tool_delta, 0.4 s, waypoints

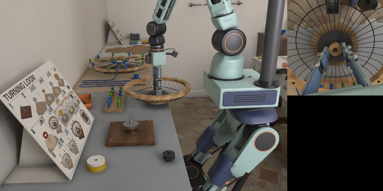R 50 413 1232, 0 100 0, 20 0 -98, 34. Base. Camera 487, -1 34 94, 100 3 0

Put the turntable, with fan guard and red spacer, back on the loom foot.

R461562463500500500490
